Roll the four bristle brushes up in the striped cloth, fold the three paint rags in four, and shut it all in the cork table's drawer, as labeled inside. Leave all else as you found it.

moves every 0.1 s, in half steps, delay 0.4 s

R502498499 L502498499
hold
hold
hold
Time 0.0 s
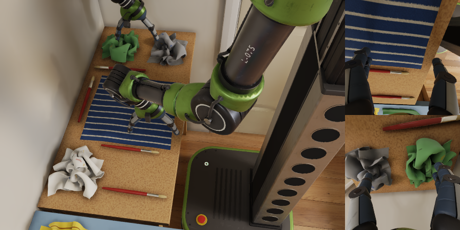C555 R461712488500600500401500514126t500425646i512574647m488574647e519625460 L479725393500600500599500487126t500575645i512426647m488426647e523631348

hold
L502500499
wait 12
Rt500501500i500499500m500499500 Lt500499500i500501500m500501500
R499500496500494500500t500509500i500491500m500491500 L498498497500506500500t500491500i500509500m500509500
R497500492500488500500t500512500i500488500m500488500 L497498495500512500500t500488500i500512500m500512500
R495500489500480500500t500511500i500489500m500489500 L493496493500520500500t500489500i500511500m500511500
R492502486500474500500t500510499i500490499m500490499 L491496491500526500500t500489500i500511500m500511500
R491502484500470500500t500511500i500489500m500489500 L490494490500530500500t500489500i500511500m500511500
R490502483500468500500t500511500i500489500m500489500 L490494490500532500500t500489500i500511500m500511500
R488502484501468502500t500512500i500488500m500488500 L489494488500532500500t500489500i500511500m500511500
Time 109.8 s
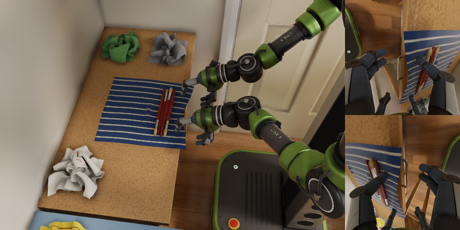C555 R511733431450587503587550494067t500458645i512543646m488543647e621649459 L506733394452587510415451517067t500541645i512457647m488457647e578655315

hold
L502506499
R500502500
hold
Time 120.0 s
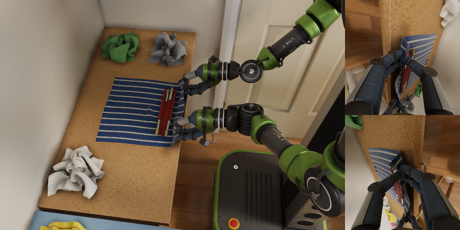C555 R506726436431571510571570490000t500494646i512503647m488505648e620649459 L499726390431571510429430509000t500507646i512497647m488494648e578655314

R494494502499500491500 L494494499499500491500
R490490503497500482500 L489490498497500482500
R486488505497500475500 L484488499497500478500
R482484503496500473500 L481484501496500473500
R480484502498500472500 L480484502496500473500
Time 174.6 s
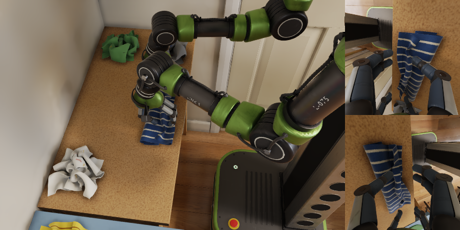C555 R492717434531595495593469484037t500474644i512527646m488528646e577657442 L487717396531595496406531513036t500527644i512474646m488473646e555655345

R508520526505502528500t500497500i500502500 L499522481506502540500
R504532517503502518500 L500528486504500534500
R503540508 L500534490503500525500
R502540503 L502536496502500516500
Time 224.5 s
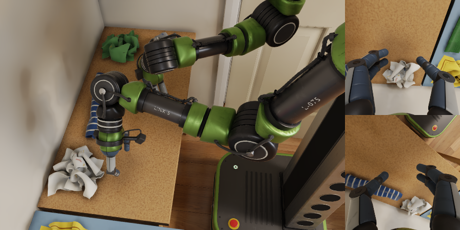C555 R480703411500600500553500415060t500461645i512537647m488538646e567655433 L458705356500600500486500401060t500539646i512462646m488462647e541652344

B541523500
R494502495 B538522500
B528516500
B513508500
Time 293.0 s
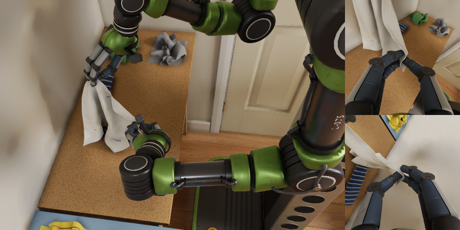C555 R447657388438563452459423452000t500493645i512504648m488501647e549646429 L473691372460556572587499550000t500503646i512495647m488495648e565645323

R500510497507478493500 L538460505482462486500
R502510496507478493500 L539460509484462487500
R502508496507478493500 L539460509484462487500
R504508495507478493500 L537462511484462487500
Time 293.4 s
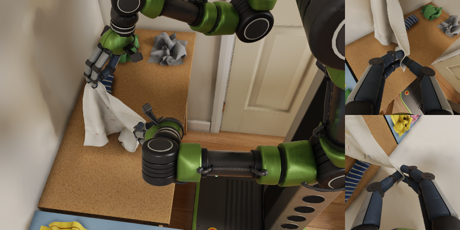C555 R447659388444564447466425444000t500493645i512504648m488501647e547646429 L478684368452568556575500566000t500503646i512495647m488495648e578642322

R504508495507478493500 L535464512485462486500
R503508493507480493500 L534468513485462486500
R503508493508480494500 L531468512485462486500
R504508492507478495500 L532468517484462484500
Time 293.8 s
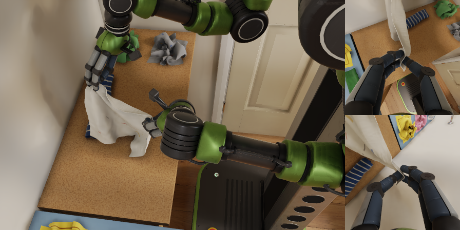C555 R447661388454568444471428437000t500493645i512504648m488501647e544645428 L484678369448577537560502580000t500503646i512495647m488495648e586638314

R507508490503476498500 L537466521484462484500
R509508489502476499500 L541464527485464482500
R511506487500476500500 L545466532486464480500
R510504490500480500500 L539472531487470482500
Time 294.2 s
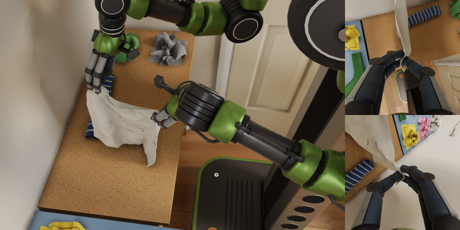C555 R447663387463572441476432431000t500493645i512504648m488501647e540644427 L489673370448584519542506591000t500503646i512495647m488495648e585636302

R509504491500484500500 L531478527491474484500
hold
L511492509
hold
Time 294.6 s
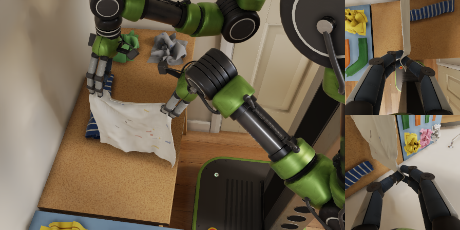C555 R448664384473574438485433427000t500493645i512504648m488501647e538644426 L496667374456590499522511597000t500503646i512495647m488495648e570640296

hold
hold
L503500500
hold
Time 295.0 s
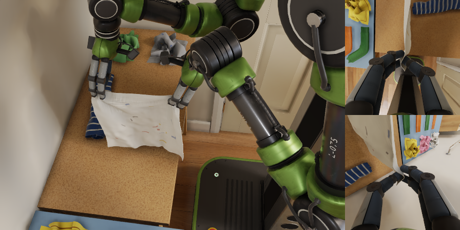C555 R449665384477574437489433426000t500493645i512504648m488501647e538644426 L499665377461592493514513598000t500503646i512495647m488495648e565642298

hold
hold
hold
hold
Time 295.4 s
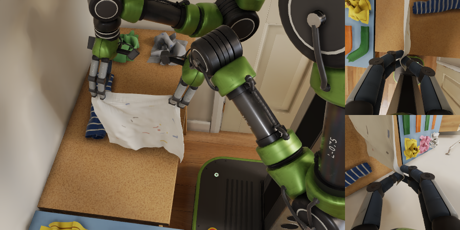C555 R449665383477574437489433426000t500493645i512504648m488501647e538644426 L499665377461592493514513598000t500503646i512495647m488495648e565642298

hold
hold
hold
hold
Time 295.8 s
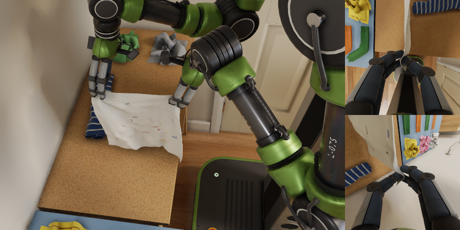C555 R449665384477574437489433426000t500493645i512504648m488501647e538644426 L499665377461592493514513598000t500503646i512495647m488495648e565642298

hold
hold
hold
hold
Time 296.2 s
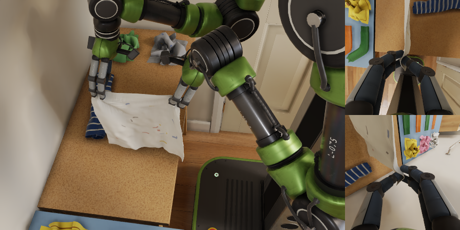C555 R449665384477574437489433426000t500493645i512504648m488501647e538644426 L499665377461592493514513598000t500503646i512495647m488495648e565642298

hold
hold
hold
hold
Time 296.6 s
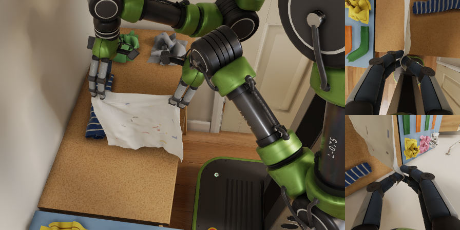C555 R449665384477574437489433426000t500493645i512504648m488501647e538644426 L499665377461592493514513598000t500503646i512495647m488495648e565642298

hold
hold
hold
hold
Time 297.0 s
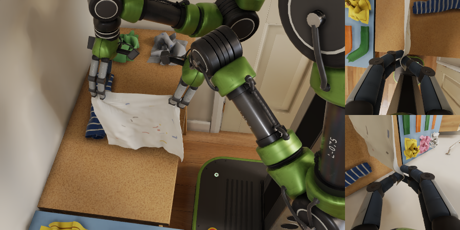C555 R449665384477574437489433426000t500493645i512504648m488501647e538644426 L499665377461592493514513598000t500503646i512495647m488495648e565642298

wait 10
R503506498 L503508498497500500500
R503516493498498501500 L504518492
R502532489 L505530487496500501500
R500542483497500500500 L507540483496500501500
R500546476497500500500 L507544475496500501500
R500544468 L505544469496500501500
R498538462496498501500 L502540462494500499500
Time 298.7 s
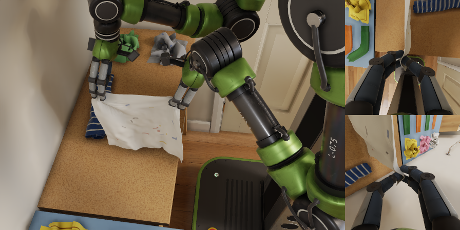C555 R449666383477574436490433426000t500493645i512504648m488501647e538644426 L499667376462592492514514598000t500503646i512495647m488495648e566641298

R497534458 L499534457494498499500
R495528455494498499500 L498530452
R495526452496498498500 L497526451496498498500
R494524450496498498500 L497524451496500498500
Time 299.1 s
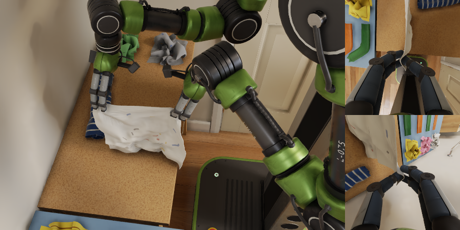C555 R449674379477573435490432427000t500493645i512504648m488501647e539644426 L500674372461592490514517598000t500503646i512495647m488495648e569640294

R494524450496498498500 L494524450495500496500
R495526452496498498500 L495526452495500496500
R495528452496496498500 L495528452494498495500
R496528453496496498500 L496530453492498496500
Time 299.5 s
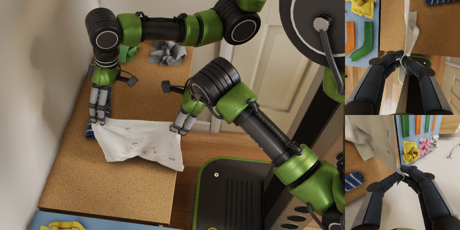C555 R448679371479571433490430429000t500493645i512504648m488501647e538643425 L499679364462592487513519597000t500503646i512495647m488495648e575637292

R495530455496496498500 L496530456492498496500
R496532456496496498500 L496532456492498496500
R495532455496498498500 L496532456492498496500
R496532456496498498500 L495534455494498495500
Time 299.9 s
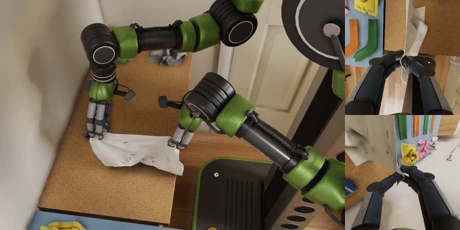C555 R446683363481570431490429430000t500493645i512504648m488501647e535642422 L498683356465592484514521597000t500503646i512495647m488496647e583635295

R496532456496498498500 L495532455492498496500
R496532456496496498500 L496534456491498494500
R496532456498496497500 L497534458491498494500
R496534456498496497500 L497534458491498494500
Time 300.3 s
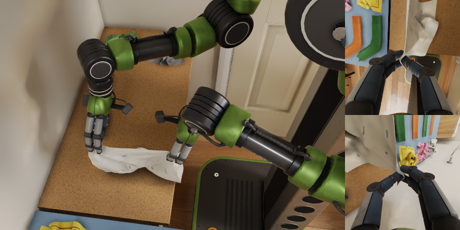C555 R445688356483569430490428432000t500493645i512504648m488501647e532641419 L497689349467592480513525596000t500503646i512495647m488496647e587635299

R496534459498496497500 L497534458494498495500
R496536459 L496534459492498496500
R497534461499496498500 L496534459492498496500
R497528465499496498500 L497530465492498496500
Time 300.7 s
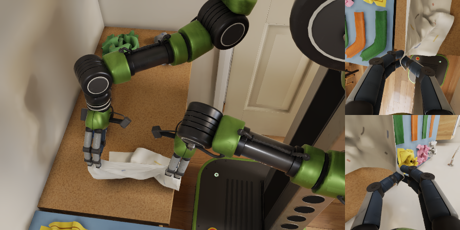C555 R444694348486568428490427433000t500493645i512504648m488501647e528639416 L496694341470592476513529595000t500503646i512495647m488496647e590635305

R498522472 L498524472494498495500
R498512484499498498500 L500514483
hold
hold
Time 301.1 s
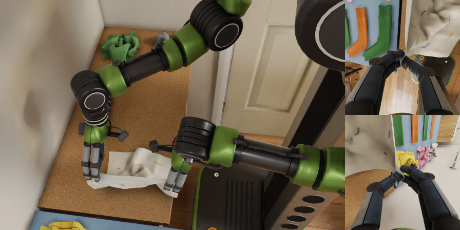C555 R443700341488567427491426433000t500493645i512504648m488501647e524636412 L495700335473592472513532594000t500503646i512495647m488495647e591635311

hold
hold
hold
L501500502
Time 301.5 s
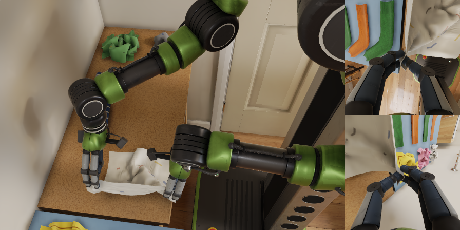C555 R443702338490567427491426434000t500493645i512504648m488501647e521634409 L495702331475592470513534593000t500503646i512495647m488495647e590636314

R501500502
hold
hold
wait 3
R507496500 L507496500
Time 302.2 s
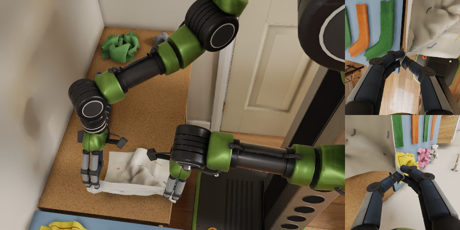C555 R443702338490567427491426434000t500493645i512504648m488501647e521634409 L494703331475592470513534593000t500503646i512495647m488495647e590636314

R514492500 L513492498
R523488498 L522488497497500500500
R529486496 L531486495496500498500
R534484496 L535484495
R534482493 L537482493496498498500
R534482493 L536482492495498496500
R532484490 L534484489492498496500
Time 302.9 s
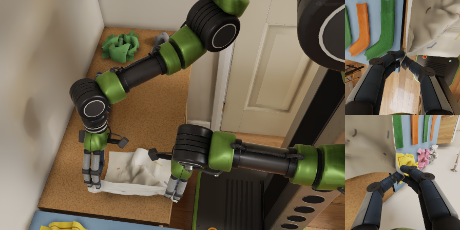C555 R445701338490567427491426433000t500493645i512504648m488501647e523636410 L496702331476592469513534593000t500503646i512495647m488495647e592635313

R526486482 L524488483489498495500
R517490476 L515492477488498496500
R503498476 L502498479490498497500
R491506484 L492504486493498497500
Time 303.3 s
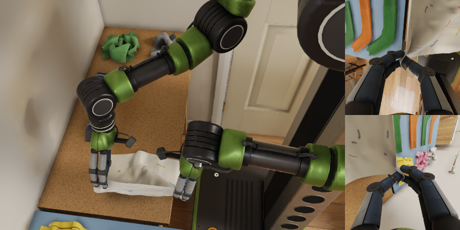C555 R450699337490567427491426433000t500493645i512504648m488501647e527637411 L501699330477592467513536592000t500503646i512495647m488495647e595633312

R483514500 L484512499499498498500
R479516512 L481516511503500500500
R479516522 L479518519506500501500
R480516524 L478518525508502501500
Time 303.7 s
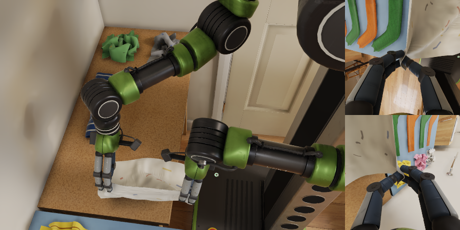C555 R452698334490567427491426433000t500493645i512504648m488501647e528638410 L504698326479590462513541590000t500503646i512495647m488495647e597632311

R480518527 L478518525510502503500
R480516524 L480518524511502502500
R483514522 L483514522
R487510516 L486510518507500503500
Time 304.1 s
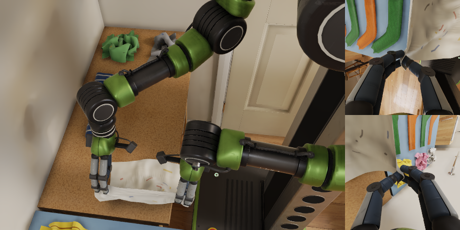C555 R449701335490567426491426434000t500493645i512504648m488501647e525636410 L501701327480591463513540591000t500503646i512495647m488496647e593634312

R494508512 L492506513
L497504507503500500500
hold
R501498502
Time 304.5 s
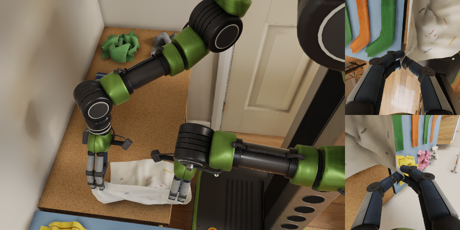C555 R446703338490567426491426434000t500493645i512504648m488501647e523635410 L497703331479592467513536593000t500503646i512495647m488495647e591636313

hold
R501498502
R502500506 L502500506
R504500512 L505500514
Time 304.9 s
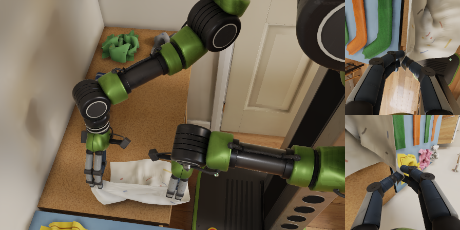C555 R445704339490567427491426434000t500493645i512504648m488501647e522635410 L496704332479593469513534593000t500503646i512495647m488495647e589636313

R505502524 L506502525499500498500
R507504534503500500500 L507504537
R508506543 L506506547
R509510547504500499500 L507510551500498497500
R509512547 L508512553499498496500
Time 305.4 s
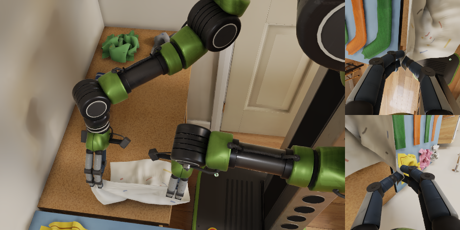C555 R445704340490567427491426434000t500493645i512504648m488501647e522635411 L496704333479593469513534593000t500503646i512495647m488495647e589636313

R508514546504500499500 L507514551
R507518544 L507518551499498496500
R508524543504500499500 L509522547501498494500
R507528541 L508526546500498493500
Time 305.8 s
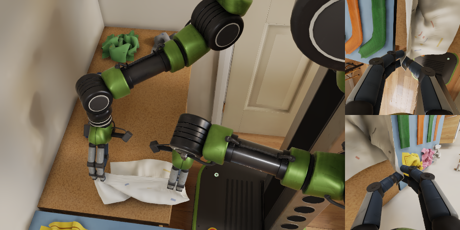C555 R446705346490568428491427432000t500493645i512504648m488501647e525637413 L497706339480593469513534593000t500503646i512495647m488495647e585637307

R507532537504500499500 L507530544500498493500
R507534534 L507534541500498493500
R506536533504500499500 L506536540500498493500
R508538531506500501500 L507538537500498493500
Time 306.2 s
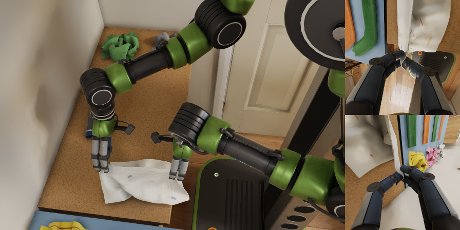C555 R447708353490570429490428431000t500493645i512504648m488501647e527639416 L498708347482593468513534593000t500503646i512495647m488495647e579639304

R505538528 L505540535499496491500
R506540525504500499500 L505542531499496491500
R505542524504500499500 L505544528500496490500
R504540519504500499500 L505542524501498492500
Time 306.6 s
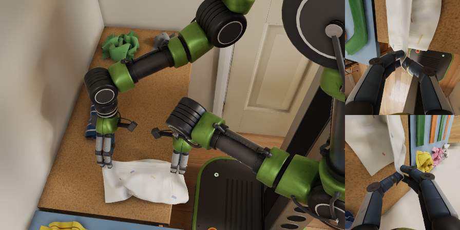C555 R447714359491571430490430430000t500493645i512504648m488501647e528639418 L499714354487594467513534593000t500503646i512495647m488495647e572642304

R504534517504500499500 L504534519500498493500
R504522512 L503524515
hold
hold
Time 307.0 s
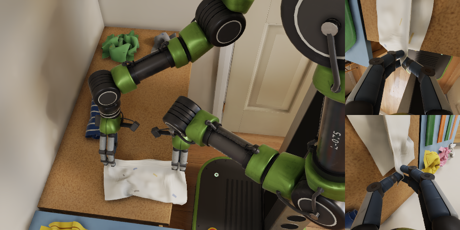C555 R448721363491573432490432428000t500493645i512504648m488501647e527639419 L500721359492594466513534593000t500503646i512495647m488495647e566644307

hold
hold
hold
hold
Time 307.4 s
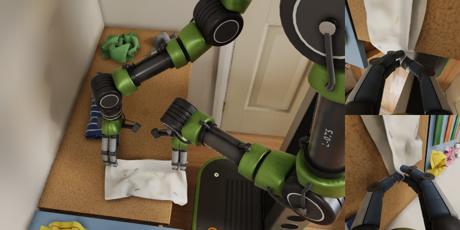C555 R448726365491574434490433427000t500493645i512504648m488501647e526638419 L500726362495594466513534593000t500503646i512495647m488495648e563645309

hold
hold
hold
hold
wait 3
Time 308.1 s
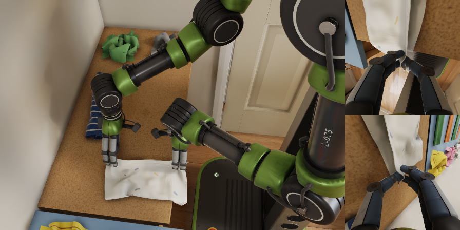C555 R448726365491574434490433426000t500493645i512504648m488501647e526638419 L500726362495594466513534593000t500503646i512496647m488496647e563645309

hold
hold
R501502502 L502502503
R502504503 L502506506
R502508506 L502508506
R503508508 L503508508
R503508508 L503508508
R503508508 L503508508
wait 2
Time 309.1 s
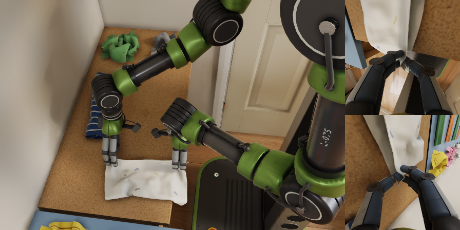C555 R448726366491574434490433426000t500493645i512504648m488501647e525638419 L500727363495594466513534593000t500503646i512495647m488496648e562645310

hold
hold
hold
hold
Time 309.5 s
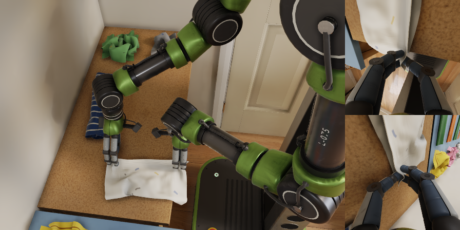C555 R449728367491574434490433426000t500493645i512504648m488501647e525638419 L500728364495594466513534593000t500503646i512495647m488496648e562645310

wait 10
R501498502
R501496502t500515492i500487493m500490494 Lt500485490i500510493m500511493
R501494502t500497498i500506498m500508498 L503496500t500505497i500494498m500494498
R503494500t500481500i500520499m500522500 L503494500t500520500i500481500m500485499
R503494500t500478501i500522500m500520500 L501492502t500527501m500478501
R504494502t500480501i500521500m500522500 L501492502t500524501i500480501m500479501
R503492505t500491500i500511500m500512500 L502492503t500511500i500489500m500487500
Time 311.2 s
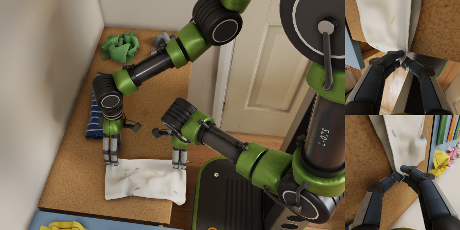C555 R448728367491574434490433426000t500493645i512505647m488502647e525638419 L500728364495594466513534593000t500503645i512495646m488495646e562645310

R503490508t500495500 L502492506m500495500
R504488509t500496500i500501500 L503488508i500498500
R503486510 L503486510
R503480515t500500501 L503480515502500499500
